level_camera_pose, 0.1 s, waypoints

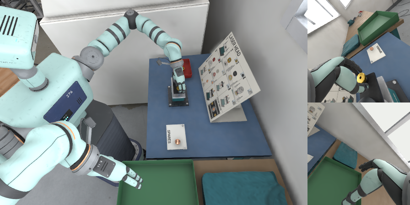R -134 450 83, 0 100 0, 91 0 -41, 81, tips 13 -10 103, 18 89 104, 3 90 105. L 60 643 532, 0 100 0, -35 0 94, 32, tips 13 -17 104, 18 -62 106, 4 -62 105. Base. Camera 801, -9 82 57, 99 11 0
R467612271500600500591500459081t500500500i500500500m500500500 L515661383500600500465500594032t500500500i500500500m500500500 B500500500

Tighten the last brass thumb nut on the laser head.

L515661383500600500465500594020t500494500i500508500m500507500
